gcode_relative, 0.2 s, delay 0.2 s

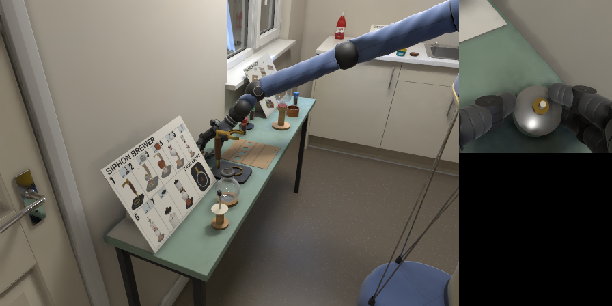R 1059 106 31, 52 44 -73, 74 -65 14, 39, tips 0 -32 176, 15 23 176, -15 36 178. Base. Camera 423 1225 775, 36 -79 -50, -91 -41 0

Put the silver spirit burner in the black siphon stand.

G91 G1 X-6.7 Y-4.0 Z27.4 A-1.9 B0.0 C2.2 S23.2
